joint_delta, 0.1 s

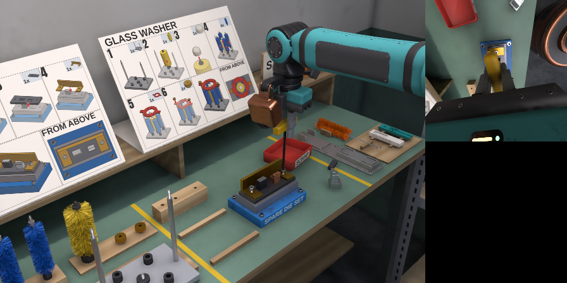R joints 3 4 91 0 84 -104, 703 -36 193, 0 0 -100, -98 -18 0, 19. Camera 19 713 749, 69 -53 -50, -62 -78 -4

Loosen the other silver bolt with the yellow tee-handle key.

R500500499499501821481
